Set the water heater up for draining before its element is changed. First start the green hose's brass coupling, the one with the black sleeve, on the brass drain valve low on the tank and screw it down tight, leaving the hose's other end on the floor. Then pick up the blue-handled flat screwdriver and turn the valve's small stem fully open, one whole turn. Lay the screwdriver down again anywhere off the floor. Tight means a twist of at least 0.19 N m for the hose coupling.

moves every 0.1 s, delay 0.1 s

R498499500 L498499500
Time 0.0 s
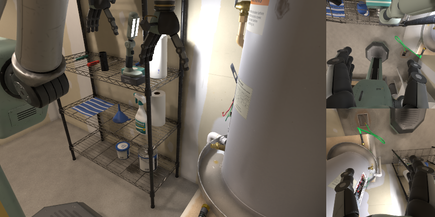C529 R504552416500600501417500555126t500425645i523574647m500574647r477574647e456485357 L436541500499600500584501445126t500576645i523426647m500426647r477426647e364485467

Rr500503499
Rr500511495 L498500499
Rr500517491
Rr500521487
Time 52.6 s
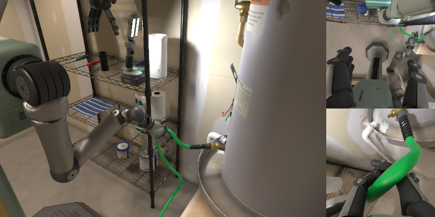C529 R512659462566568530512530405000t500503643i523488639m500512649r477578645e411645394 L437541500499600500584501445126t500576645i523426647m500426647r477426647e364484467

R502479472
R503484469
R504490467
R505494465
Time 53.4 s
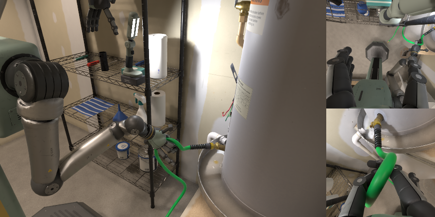C529 R514658439568568528513527405000t500503643i523480635m500512649r477578645e404644378 L436541500499600500584501445126t500576645i523426647m500426647r477426647e364484467

R504503477
Ri500504503
R501494492 L497499499
hold
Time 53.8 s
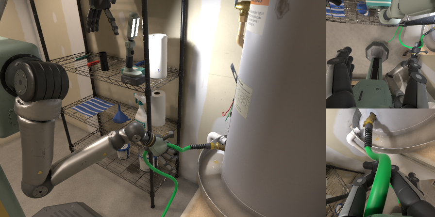C529 R515661433568568527513525404000t500503643i523474631m500512649r477578645e399642375 L436541500499600500584501445126t500576645i523426647m500426647r477426647e364485467

hold
R502494492 L498498498
hold
hold
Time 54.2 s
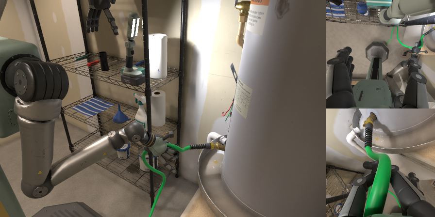C529 R515661433568568527514525404000t500503643i523474631m500512649r477578645e399642375 L436541500499600500584501445126t500576645i523426647m500426647r477426647e364485467

hold
hold
hold
hold
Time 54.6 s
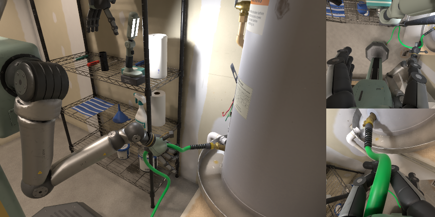C529 R515661433568568527514525404000t500503643i523474631m500512649r477578645e399642375 L436541500499600500584501445126t500576645i523426647m500426647r477426647e364485467

hold
R504505482
R505517473e488496490
R504526474e489496489
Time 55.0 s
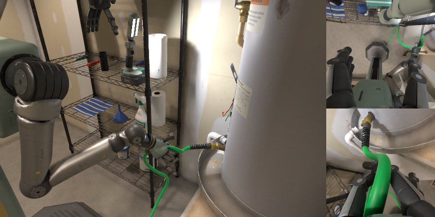C529 R516664431568568527514525404000t500503643i523472630m500512649r477578645e398642374 L436541500499600500584501445126t500576645i523426647m500426647r477426647e364485467

R504531480i500510507e493497492
R503534490e496498498
R503537501e501500502
R502534513i500508506e510503499
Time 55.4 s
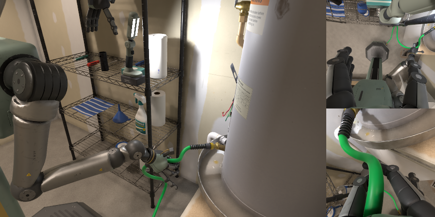C529 R516677425569567527513525404000t500503643i523475631m500512649r477578645e394640371 L436540499499600500584501445126t500576645i523426647m500426647r477426647e365485467

R501530523i500503502e515505502
R500524529i500500499e513506513
R500518534i500499499e511506523
R499511536t500522483i500501500r500504498e511506527
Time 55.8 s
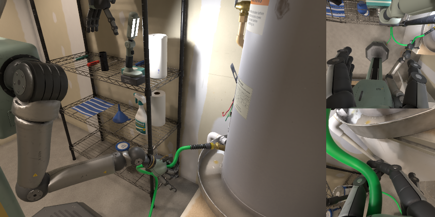C529 R515690435570566528514526405000t500503643i523480635m500512649r477578645e397642372 L436541500499600500584501446126t500576645i523426647m500426647r477426647e365485467

R499505538t500523482i500500501r500502499
R497502537t500523483i500499500r500501499
R496498535i500499500r500499500e514504521
R496491535e519504515
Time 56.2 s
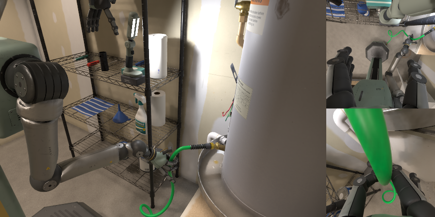C529 R515692451569566528513527404000t500503642i523481636m500512649r477579644e401644383 L436541500499600500584501445126t500576645i523426647m500426647r477426647e365485467

R496486534r500499501e517503518
R495480530e509501522
R494474527i500498498e506500523
R491469521e504499520
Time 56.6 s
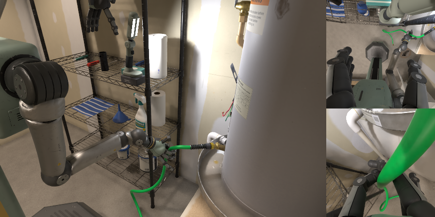C529 R514686464570566528512527404000t500503642i523483637m500512649r477578645e407645390 L436541500499600500584501445126t500576645i523426647m500426647r477426647e364485467

R489465516i500495497e509500512
R489462510i500493496e515501505
R489461504e513500506
R492459499i500489494e510499511
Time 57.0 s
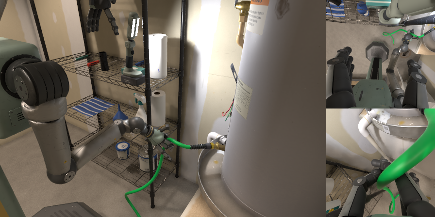C529 R512673468568567529512529405000t500503642i523490640m500512649r477578645e410645392 L437541500499600500584501445126t500576645i523426647m500426647r477426647e364485467

R495460495e510499514
R496472498
R496483501 L496499499
hold
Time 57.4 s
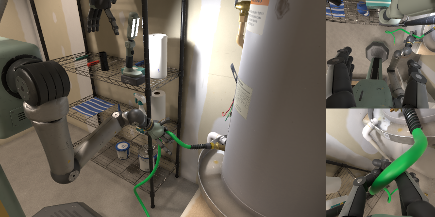C529 R512663466567568530512530405000t500503642i523491641m500512649r477578645e413645393 L437541500499600500584501445126t500576645i523426647m500426647r477426647e364484467

hold
hold
hold
hold
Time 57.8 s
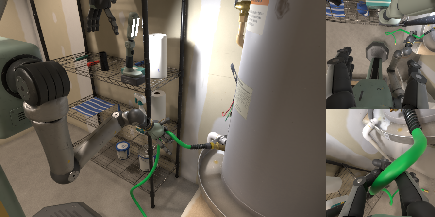C529 R511663466567568530512530405000t500503642i523491641m500512649r477578645e412645393 L437541500499600500584501445126t500576645i523426647m500426647r477426647e364484467

hold
hold
hold
R499478492
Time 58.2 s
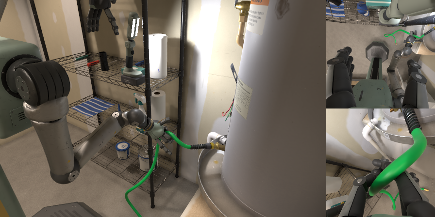C529 R511663465567568530512530405000t500503642i523491641m500512649r477578645e412645393 L437541500499600500584501445126t500576645i523426647m500426647r477426647e364484467

R501468480
R502470471
R504477465 L495499499
R504485461
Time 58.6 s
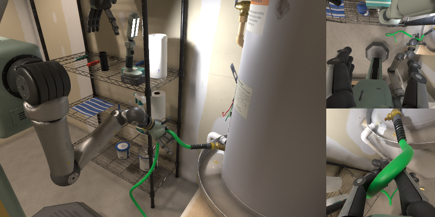C529 R513657457566569531512530405000t500503642i523490640m500512649r477578645e413645390 L437541500499600500584501446126t500576645i523426647m500426647r477426647e364484467

R505491458
R506496454i500492495e484496466
R507501454e478494469
R508508455i500495497e474492475
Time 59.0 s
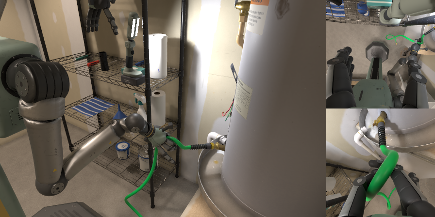C529 R514657442567568529513528405000t500503642i523484637m500512649r477578645e407644379 L436540500499600500584501445126t500576645i523426647m500426647r477426647e364484467

R508515457e475492481
R507521463e481494485
R505526470i500505503e487495487
R504531479i500508505e491496491
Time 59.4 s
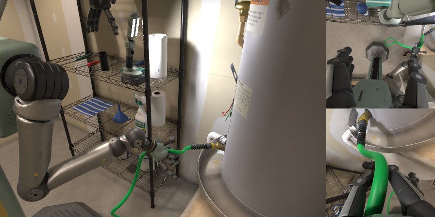C529 R516667428568568527513525404000t500503642i523473630m500512649r477578645e398642371 L436541500499600500584501445126t500576645i523426647m500426647r477426647e364485467

R503535491i500508506e496498498 L498499499
R502537504e500502506
R502536515e504504512
R503530525i500501500e508506518
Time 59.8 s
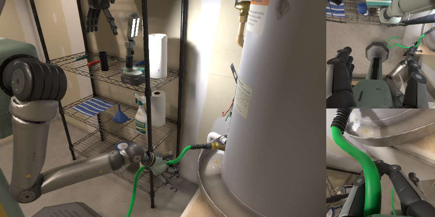C529 R515681427570566527513526404000t500503642i523480635m500512649r477578645e394640369 L435541499499600500584501445126t500576645i523426647m500426647r477426647e365485467

R502525531i500499499e512506520
R499518534i500499499e518506513
R495512530e516505508
R496506520e510503507
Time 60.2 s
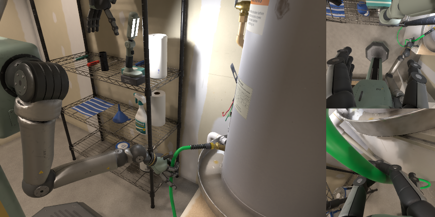C529 R516691441570566527513526404000t500503642i523480635m500512649r477578645e399642376 L436541500499600500584501445126t500576645i523426647m500426647r477426647e365485467

hold
L499499500
hold
hold
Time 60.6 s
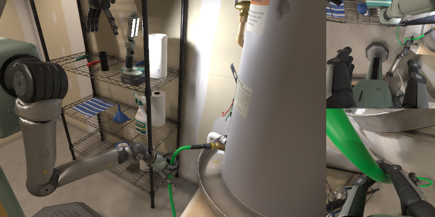C529 R515692444569567527512526404000t500503642i523480635m500512649r477578645e401643378 L436541500499600500584501445126t500576645i523426647m500426647r477426647e364485467

R497499517 L498499500
R496498534
R496493541
R496487540e511502528
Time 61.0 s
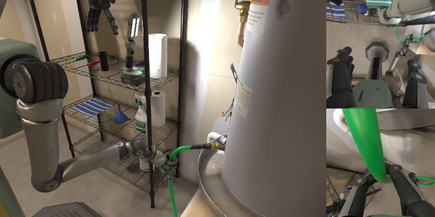C529 R515692453569567527512526404000t500503642i523482636m500512649r477578645e403644382 L436541500499600500584501445126t500576645i523426647m500426647r477426647e365485467

R494480537e517503518
R492473532e517502514
R490467524e510500516 L498499499
R489462519e505499518
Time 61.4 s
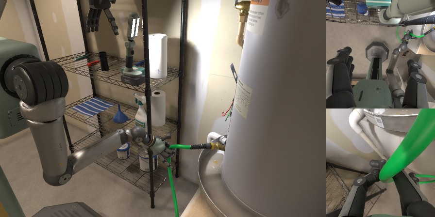C529 R514683466569566528512527405000t500502643i523487638m500512649r477578645e408645390 L436541499499600500584501445126t500576645i523426647m500426647r477426647e365485467

R488462511e503499516
R489461505i500490494e504499515
R493460500498500498500i500487493e506499514
R497461496e509499514
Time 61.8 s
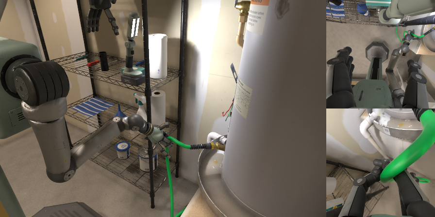C529 R511669468568568529512529405000t500502643i523494642m500512649r477578645e409645394 L437541500499600500584501445126t500576645i523426647m500426647r477426647e364485467

R499462490 L496499499
R500464484i500483491
R500469483 L495499499
R500474482
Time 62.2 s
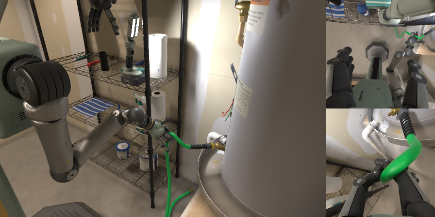C529 R512659462566569531512531406000t500503642i523496643m500512649r477578645e411645394 L437541500499600500584501445126t500576645i523426647m500426647r477426647e364485467

R500479481
R502482479
R502485478 L496499499
R502486477i500489494
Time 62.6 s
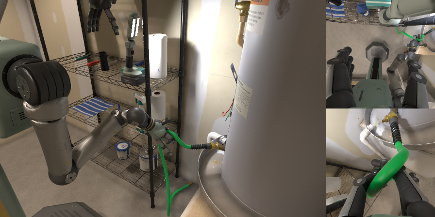C529 R513656455566569530512530405000t500503642i523489639m500512649r477578645e411645391 L437541500499600500584501445126t500576645i523426647m500426647r477426647e364484467

R502488476
R503490475e500500484
R503490476e500499483
R504490476i500493496
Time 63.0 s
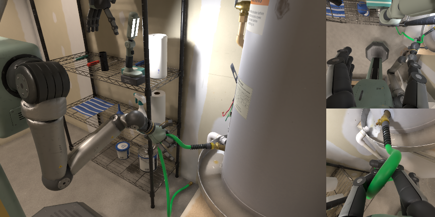C529 R514656447566569529512528405000t500503642i523485638m500512649r477578645e409645385 L436541500499600500584501445126t500576645i523426647m500426647r477426647e364484467

R504491476
R504491476
R503491481
R503490486
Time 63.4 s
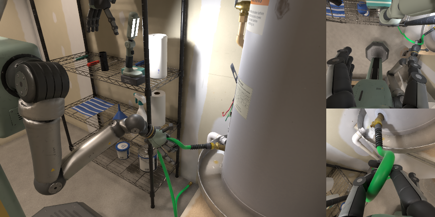C529 R514657441567569528512527404000t500503642i523482637m500512649r477578645e406644380 L436541500499600500584501445126t500576645i523426647m500426647r477426647e364484467

R502489490i500498498
hold
hold
hold
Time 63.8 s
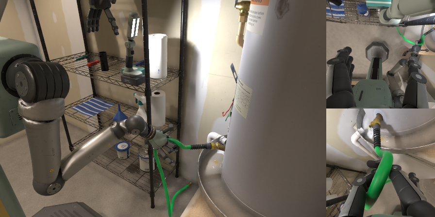C529 R515657440567569528513526404000t500503642i523481636m500512649r477578645e405644379 L436541500499600500584501445126t500576645i523426647m500426647r477426647e364485467

hold
hold
R501488492
hold
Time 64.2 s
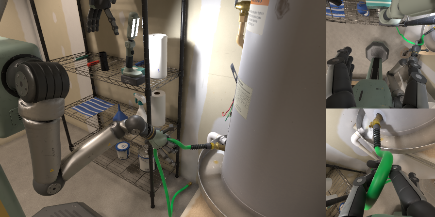C529 R515657440567569528513526404000t500503642i523481636m500512649r477578645e405644379 L436541500499600500584501445126t500576645i523426647m500426647r477426647e364485467

L497499498
hold
hold
hold
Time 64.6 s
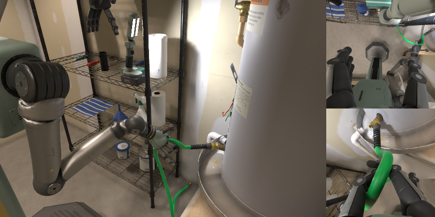C529 R515657440567569528513526404000t500503642i523481636m500512649r477578645e405644379 L436541500499600500584501445126t500576645i523426647m500426647r477426647e364484467

R502489486
R503490480
R502491477
R502491476i500501500
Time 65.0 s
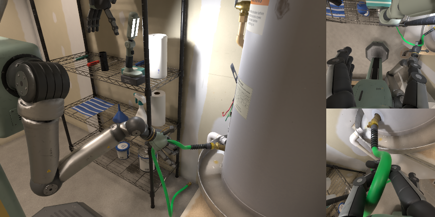C529 R515658437567569527513526404000t500503642i523478634m500512649r477578645e403644378 L436541500499600500584501445126t500576645i523426647m500426647r477426647e364484467

R502493476
R501495477i500504502
R501497479e489496491
R501499480e493496485
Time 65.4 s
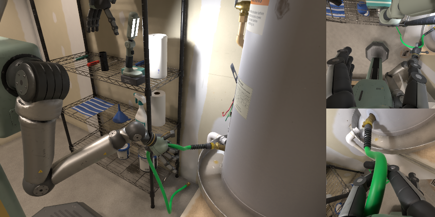C529 R516660432567569527513525404000t500503642i523475632m500512649r477578645e398642377 L436541500499600500584501445126t500576645i523426647m500426647r477426647e364484467

R502500481e497496482
R503502482e496497486
R503504483
R503505485
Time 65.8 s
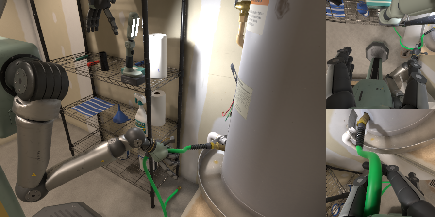C529 R516663426568568527513524404000t500503642i523473630m500512649r477578645e397641370 L436541500499600500584501445126t500576645i523426647m500426647r477426647e364484467

R503503490i500508506
hold
R502496494
L499499498
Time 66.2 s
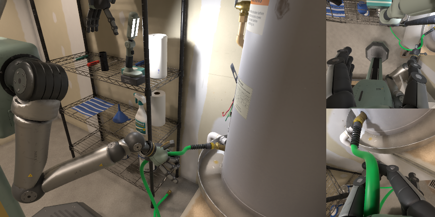C529 R516666425569567527514525404000t500503642i523473630m500512649r477578645e396641369 L436541500499600500584501445126t500576645i523426647m500426647r477426647e364485467

hold
hold
hold
hold
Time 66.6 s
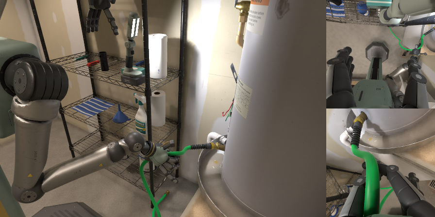C529 R516665425569567527514525404000t500503642i523473630m500512649r477578645e396641369 L436541500499600500584501445126t500576645i523426647m500426647r477426647e364485467

hold
hold
R503496495
R503496492502499500500e504500493
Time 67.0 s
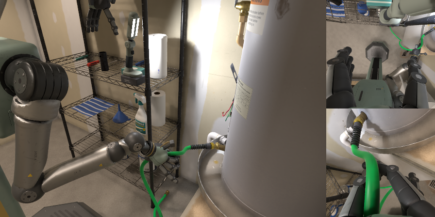C529 R516665425569567527514525404000t500503642i523473630m500512649r477578645e396641369 L436541500499600500584501445126t500576645i523426647m500426647r477426647e364485467

R502498487502494501500e511498478
R500501481502491503500e518496470
R498503478502489504500e519497476
R497505476502487503500e519496476
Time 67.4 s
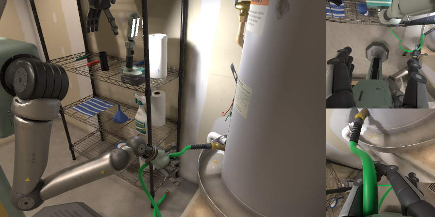C529 R516667421564569534524524406000t500503642i523473630m500512649r477578645e399640362 L436541500499600500584501445126t500576645i523426647m500426647r477426647e364485467

R496508476503486502500e517493472
R495510476503486501500i500504503
R494510474504486499500i500501500 L496498498
R493509471505486497500i500499499
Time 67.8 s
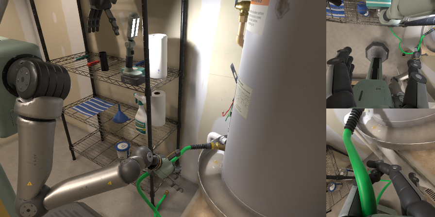C529 R516672417554571546542525412000t500502642i523480636m500511649r477578645e407638353 L437541501499600500584501446126t500576645i523426647m500426647r477426647e364485467

R492504474
hold
R500500497503498500500
R501500499
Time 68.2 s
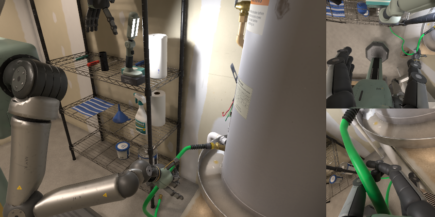C529 R514674410551568552550526417000t500503642i523479635m500512649r477578645e407635347 L436540499499600500584501445126t500576645i523426647m500426647r477426647e364484467

R500498499 L499500501
R500497498
hold
hold
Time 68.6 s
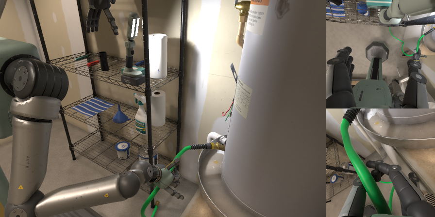C529 R514674411551567554551527418000t500503642i523479635m500512649r477578645e407635347 L436541500499600500584501446126t500576645i523426647m500426647r477426647e364485467

R499498496 L499499499
hold
hold
hold
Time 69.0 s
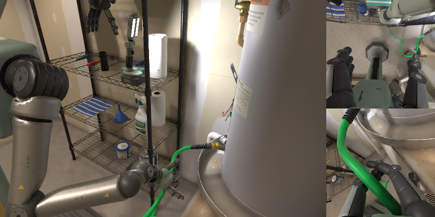C529 R514674411550568554551527418000t500503642i523479635m500512649r477578645e407635347 L436541500499600500584501445126t500576645i523426647m500426647r477426647e364485467

hold
hold
hold
hold
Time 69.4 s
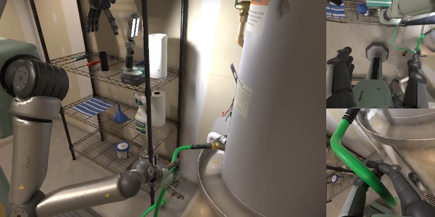C529 R515675411550568554551527418000t500503642i523479635m500512649r477578645e408635347 L436541500499600500584501445126t500576645i523426647m500426647r477426647e364485467

hold
hold
hold
hold
